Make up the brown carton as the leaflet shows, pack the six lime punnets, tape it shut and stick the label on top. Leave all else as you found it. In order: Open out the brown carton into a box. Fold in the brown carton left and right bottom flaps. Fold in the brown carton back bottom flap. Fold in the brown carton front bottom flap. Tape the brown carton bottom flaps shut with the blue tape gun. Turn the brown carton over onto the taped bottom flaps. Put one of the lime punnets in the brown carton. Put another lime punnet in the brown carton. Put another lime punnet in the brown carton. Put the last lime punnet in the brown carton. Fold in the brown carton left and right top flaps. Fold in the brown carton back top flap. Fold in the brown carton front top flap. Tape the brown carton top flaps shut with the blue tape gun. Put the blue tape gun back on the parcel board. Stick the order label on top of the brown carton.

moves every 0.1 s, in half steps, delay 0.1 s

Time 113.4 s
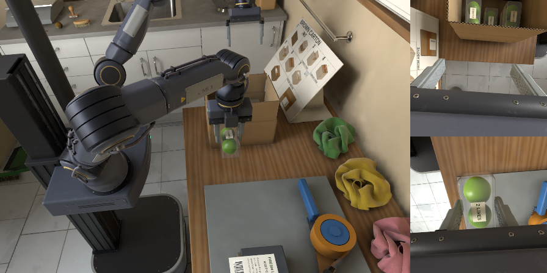C544 R509639397500600500600500507052e456573340 L530628502502593462400500494110e451579516

R520456615
R523468619
R526484623
R528492626e567536603
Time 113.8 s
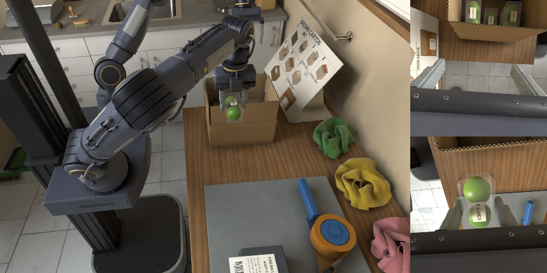C544 R514632421499600500600501507052e470576357 L530628503502593462400500494110e451579516

R528498626e557540610
R528500626e545540620
R527500624e531542629
R525500618502498499500
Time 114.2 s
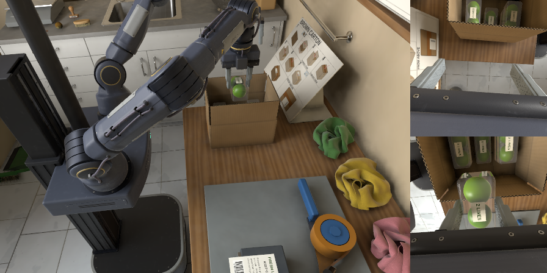C544 R520632448499600500600501507052e479585382 L530628503502593462400500494110e451579516

R517500573
R506498526
hold
hold
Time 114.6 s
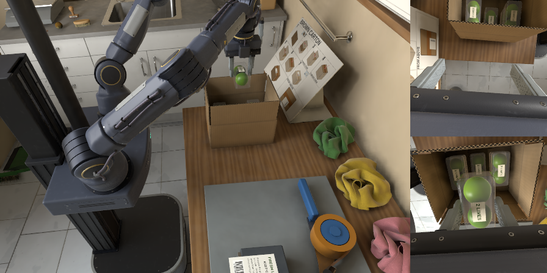C544 R522632457500600500600500508052e480588393 L530628503502593462400500494110e451579516

hold
hold
R499550508
R498602517
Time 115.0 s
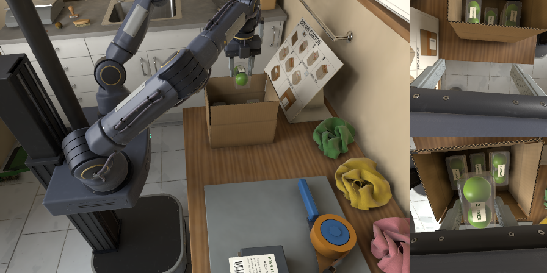C544 R522635458500600500600500508052e480589393 L530628503502593462400500494110e451579516

R497634522
R496628521e528550503
R494626515e528554503
R496624508e525554503
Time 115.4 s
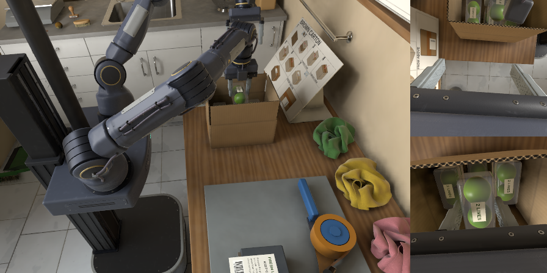C544 R522663463499600500600501508052e486599393 L530628503502593462400500494110e451579516

R498598501e520544502
R497572500500500500510
R499536498502500499508
R498512497
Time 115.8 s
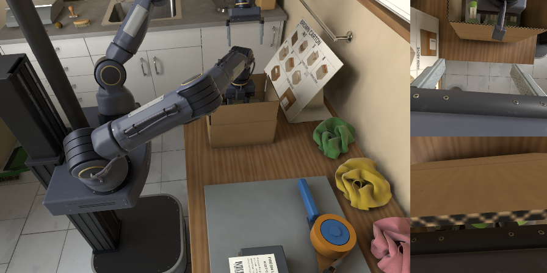C544 R522679463500600500600500508052e489606394 L530628503502593462400500494110e451579516

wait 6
R498498497
hold
hold
hold
R499446498
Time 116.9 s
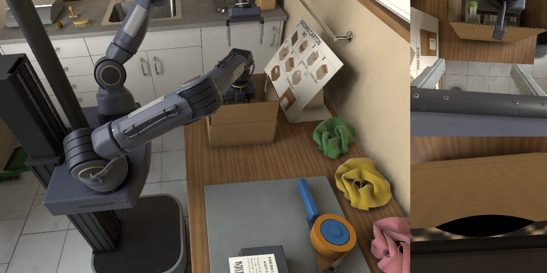C544 R522679463500600500600500508060e489605393 L530628503502593462400500494110e451579516

R499394496
R498364488
R500368477e478454492 L500500490504500499500
R501370469e481458492 L514514453524500501500
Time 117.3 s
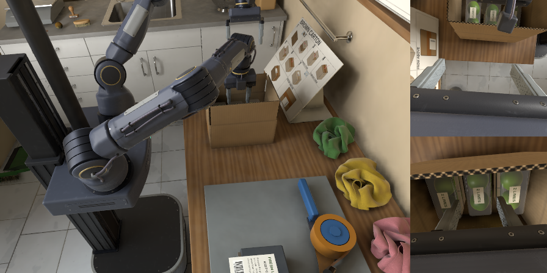C544 R522659462500600501600500508060e485595392 L530628503502593462400500494110e451579516

R494380467499500498460e477458487 L529526411542498502500
R465420469500500490460 L534532389548500503500
R430470474501500479460 L532530398542500502500
R404496476502500470500 L530536400531500501500
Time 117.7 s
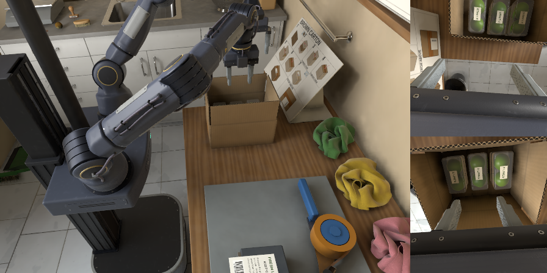C544 R518639456505600500600495508060e478584384 L536634486500599489400500493110e459578500

R396498475502500470500 L529544392517498499500
R390498475504500469460e440438448 L521540411507500499500
R391498472502500468466e436444459 L509520454
R406512475503500465500 L501502492
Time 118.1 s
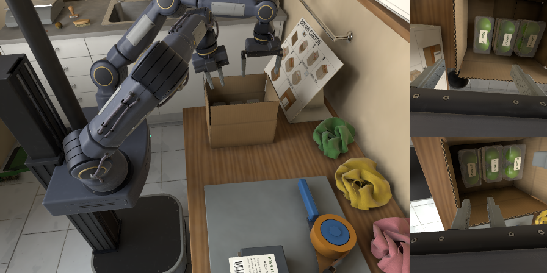C544 R497639451528596503596472507017e466570372 L542642467500600500400500493110e467582489

R426532484502500460500
R458536490502500470500
R482518497502500486500
hold
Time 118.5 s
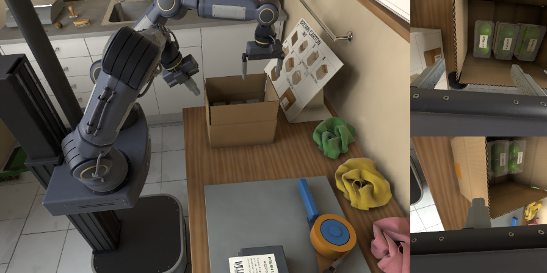C544 R485644448550587504587450507000e458565373 L542642467500600500400500493110e467582489

hold
R502504499 L496504498
R516522500 L489530499
R534540501 L479554499
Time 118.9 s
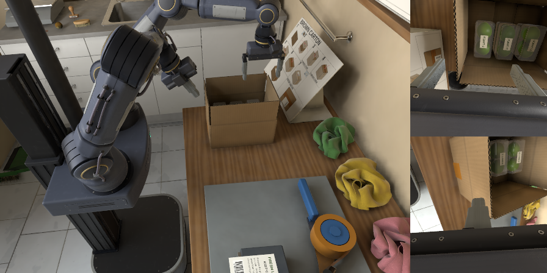C544 R485645448550587504586450507000e459565373 L542643467500600500400500493110e466582490

R545536502 L467548501
R548520503 L458524498
R545510502 L458510495
R545516502 L459512494
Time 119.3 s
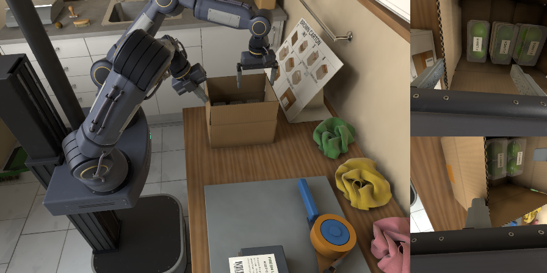C544 R494651449549587504587450507000e464569375 L535651467501600500400501493110e462578493

R548530503e532526508 L463518496
R545540502e536530510 L466522496500500503500
R537546501e532530511 L469526496
R526544500 L470530498
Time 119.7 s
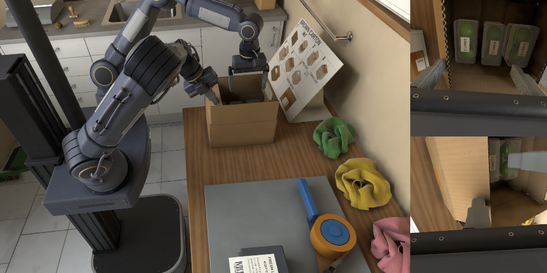C544 R504657449550587504586450507000e470574377 L529654466501600500400501493110e458575495

R514534499 L473530498
R506524498 L476530499
R503522498 L479532499
R502522499 L482534499
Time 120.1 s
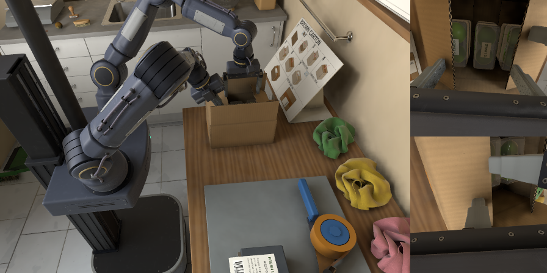C544 R507663450550586504586450506000e472576378 L524660466501600500400501493110e457574496

R500522497 L487534500
R499522498 L490536500
R499518498 L493536501
R498506497 L496532501
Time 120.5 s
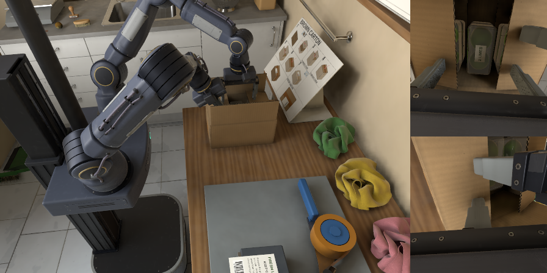C544 R508667450550586504586450506000e474578379 L522667466501600500400501493110e458575497

R496454488 L497520500
R495402481
R499380476505498503500e459462438 L497506500
R507402474510496510500
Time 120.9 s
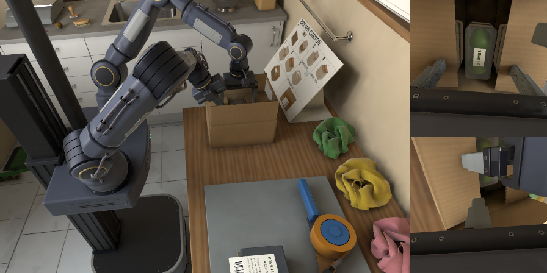C544 R508655447550587505586450507000e468572372 L522670466500600500400500493110e459576496

R525438464521494524500
R539464459534490537500
R549484453543488545500
R552492453546488545500
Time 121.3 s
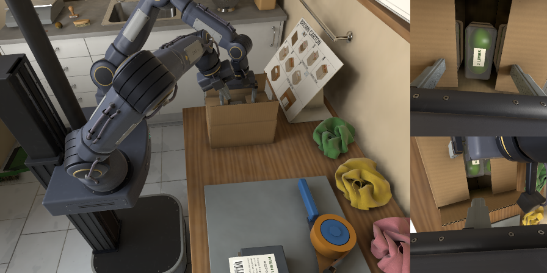C544 R514643440532592523594467504000e467575353 L522670466500600500400500493110e459576496

R555496454548486544500e547596411
R556502458546486542500
R563528476532490531500
R564552497518494519500
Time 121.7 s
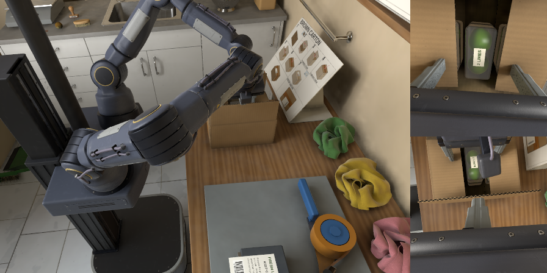C544 R526643431501585553600495507000e477595340 L522670466500600500400500493110e459576496

R542546508506498508500
R515520506
hold
hold
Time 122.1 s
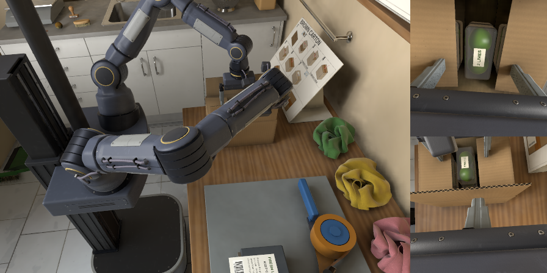C544 R533650431495582557600501508000e481601342 L522670466500600500400500493110e459576496

hold
hold
hold
R498498501
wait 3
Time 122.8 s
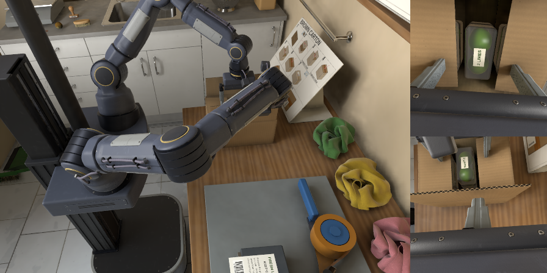C544 R533650432495582557600500508000e482601342 L522670466500600500400500493110e459576496

R492500525
R487500548
R488504558
R491508556
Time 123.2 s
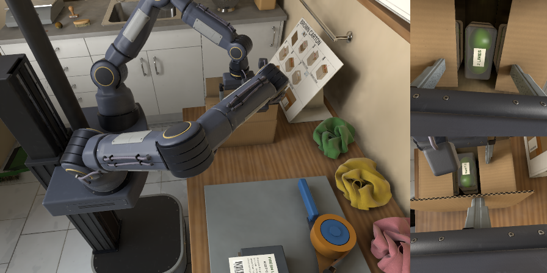C544 R532651439495582557600500508000e483600346 L522670466500600500400500493110e459576496

R492518555
R493526552
R494534543
R495538535e518528519
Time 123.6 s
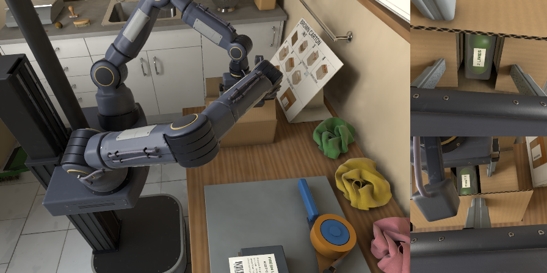C544 R531655448495582557600500508000e486602353 L522670466500600500400500493110e459576496

R494542525
R496540514
R497538505500500500500
R497536500
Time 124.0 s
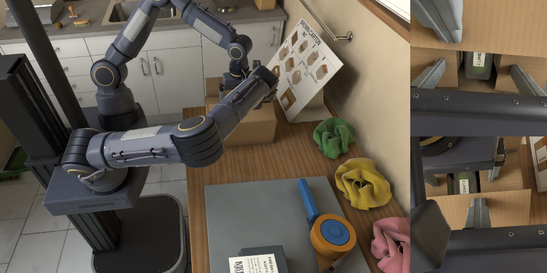C544 R531662452496582558600500508000e489606355 L522670466500600500400500493110e459576496

R498534497
R498528494 L496494501
R498518494 L488450502
L480404503501498502460
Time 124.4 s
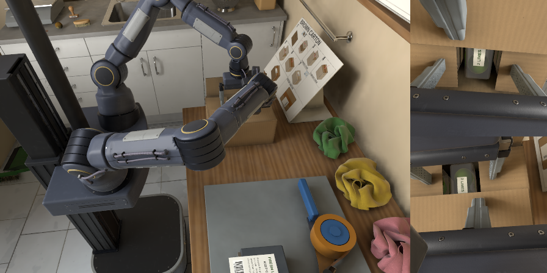C544 R531666453496581558600500508000e489608354 L521667466500600500400500493110e457574497

L478390505500494500460
L478408505500486500460
L475432507500466500500
L467454513500444500460
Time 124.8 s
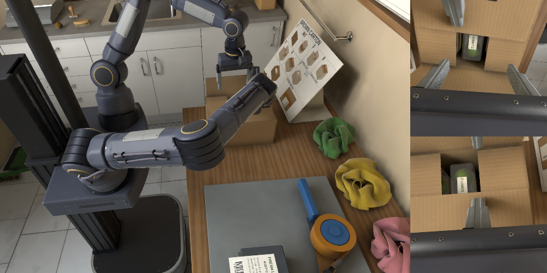C544 R531666453496581558600500508000e489608354 L517647467500600500402500481082e447567497

L458474521500416500460
L453486525501396502469
L453492525500392503500
L455498523500396500500
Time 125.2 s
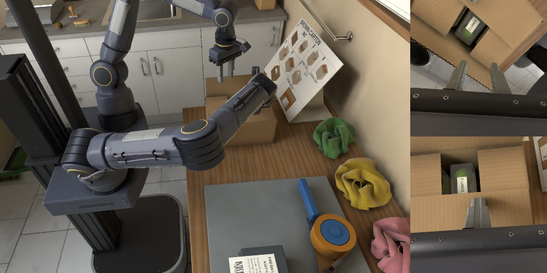C544 R531666453496581558600500508000e489608354 L508644472500600500435500424036e438562497

L455502523500396500500
L455508520500400500500
L465526507500420500500
L478542492500450500500
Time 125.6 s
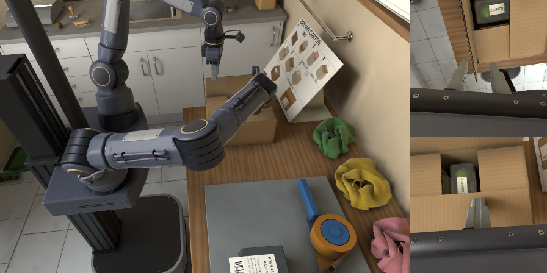C544 R531666453496581558600500508000e489608354 L499646475501600500497500400036e430558497

L492536473501478502500
L499516460
L501508453500500500500
L501510453
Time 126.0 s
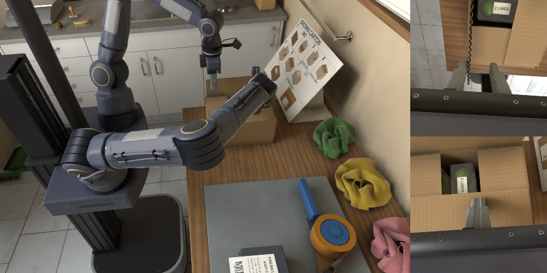C544 R531666453496581558600500508000e489608354 L499651469500600501507501400037e433559495

L501518453
L502524455
L502532458
L501536463
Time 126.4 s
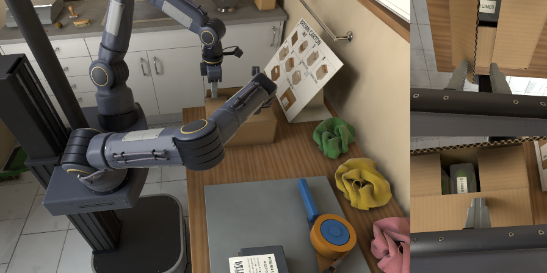C544 R531666452496581558600500508000e489608354 L499656461500600501507501400037e438560491

L500540472
L500542477
L500540484
L500538490
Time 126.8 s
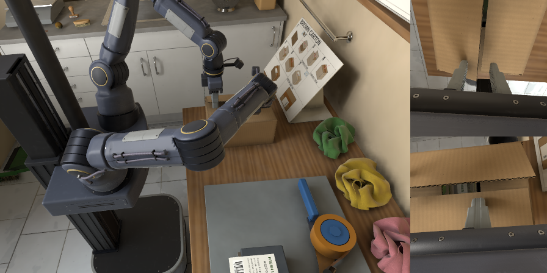C544 R531666452496581558600500508000e489608354 L500664456500600501507501400037e442562488

L499536496
L499534498
L499522498
hold
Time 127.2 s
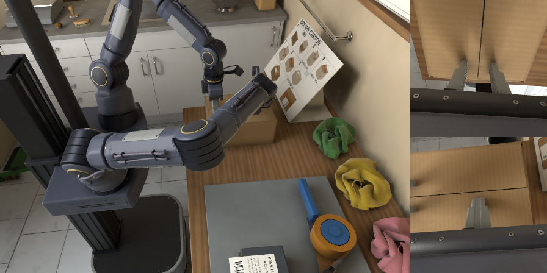C544 R531666452496581558600500508000e489608354 L500668455500600500507500400036e445563487

hold
R499480483498500501540
R503456465496500501540
R522460429489500499540
